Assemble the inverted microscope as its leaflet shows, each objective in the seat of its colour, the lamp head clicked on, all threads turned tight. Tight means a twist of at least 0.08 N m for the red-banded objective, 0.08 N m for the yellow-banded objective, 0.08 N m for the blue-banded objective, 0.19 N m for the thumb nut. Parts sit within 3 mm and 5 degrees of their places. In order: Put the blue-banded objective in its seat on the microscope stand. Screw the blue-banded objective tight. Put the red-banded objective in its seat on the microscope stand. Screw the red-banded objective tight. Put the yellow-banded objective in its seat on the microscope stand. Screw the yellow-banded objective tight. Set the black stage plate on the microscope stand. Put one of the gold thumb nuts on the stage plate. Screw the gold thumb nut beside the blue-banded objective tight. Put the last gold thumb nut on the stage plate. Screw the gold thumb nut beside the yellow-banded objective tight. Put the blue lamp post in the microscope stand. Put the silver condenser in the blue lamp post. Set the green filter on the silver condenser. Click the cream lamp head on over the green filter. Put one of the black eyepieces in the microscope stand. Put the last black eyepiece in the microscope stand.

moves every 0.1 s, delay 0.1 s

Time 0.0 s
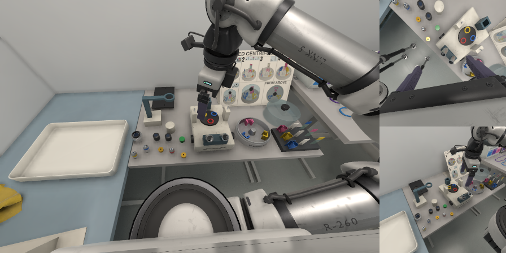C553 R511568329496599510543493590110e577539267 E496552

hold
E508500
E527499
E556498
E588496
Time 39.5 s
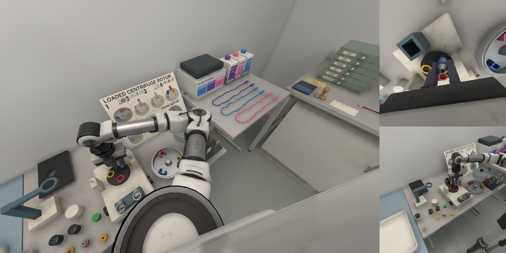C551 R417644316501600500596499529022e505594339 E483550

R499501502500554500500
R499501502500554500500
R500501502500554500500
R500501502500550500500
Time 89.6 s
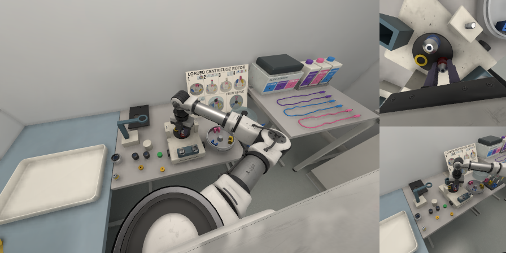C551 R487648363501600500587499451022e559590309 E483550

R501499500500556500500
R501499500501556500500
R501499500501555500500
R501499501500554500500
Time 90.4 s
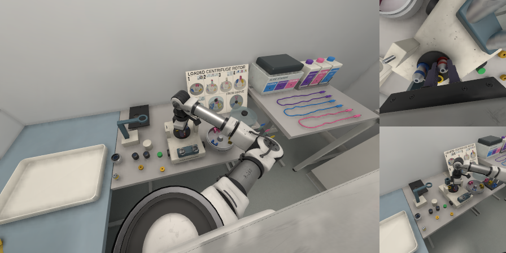C551 R487648363501600500470500405022e558599308 E483550

R500500500500500500500
hold
hold
hold
R500500500500500500510
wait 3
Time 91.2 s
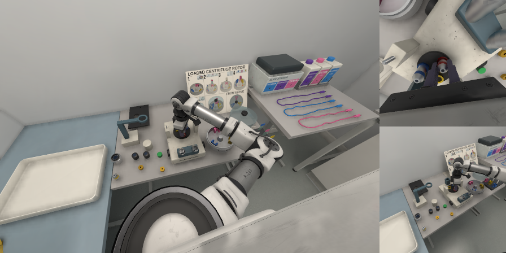C551 R487648363501600500469500405022e558599308 E483550

R500500500500499500500
R500500500500485500500
R501499500501463500500
R501499500500449500500
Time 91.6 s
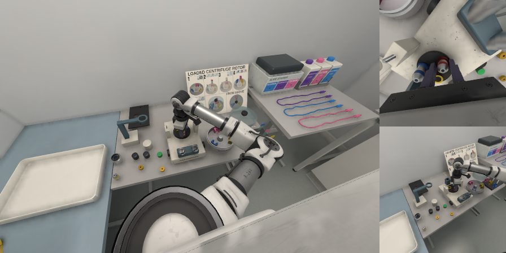C551 R487648363501600500485500401032e558597308 E483550

R501500500500445500500
R500500501500445500500
R500500500500445500500
R500500500500445500500
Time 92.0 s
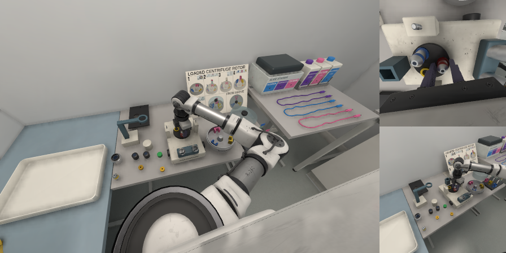C551 R487648363501600500562500421032e559591309 E483550

R500500500500445500500e501492501
R499500500500444500500
R500500500500444500500
R500500500500444500500
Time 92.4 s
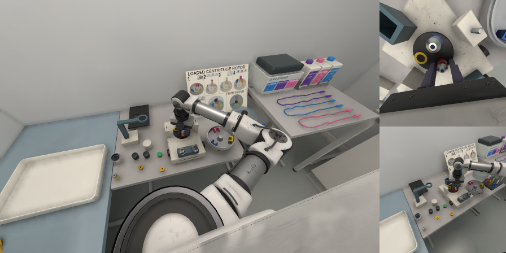C551 R487648363501600500600499492032e560587309 E483550

R500500500500445500500
R500500500500445500500e501494500
R500500500500444500500
R500500500500444500500
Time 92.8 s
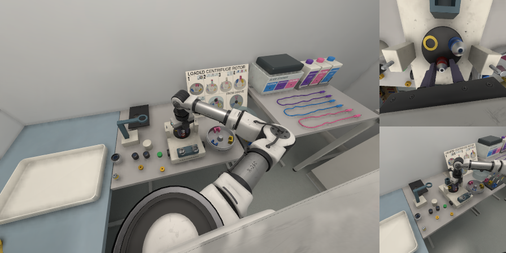C551 R487648363501600500573500568032e560584309 E483550

R500500500500445500500
R500500500500445500500e500498500
R499500500500445500500
R499500500500445500500
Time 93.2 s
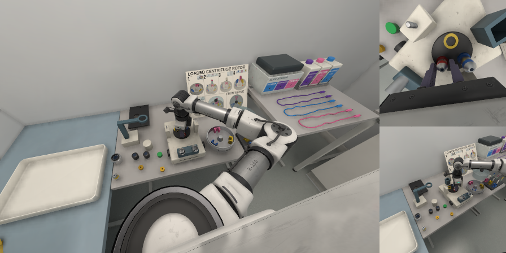C551 R487648363501600500509500600032e560583310 E483550

R500500500500444500500
R500500499500444500500
R500500500500444500500
R500500500500445500500e500498500
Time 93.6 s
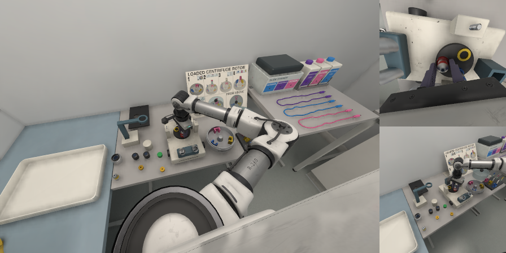C551 R487648363501600500433500574032e560580310 E483550

R500500500500445500500
R500500500500445500500
R500500500500444500500
R500500500500444500500
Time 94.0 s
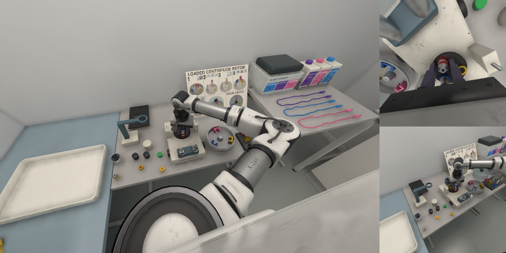C551 R487648363501600500400501491032e560578310 E483550

R500500500500445500500
R500500500500459500500e500500500
R500500500500481500500
hold
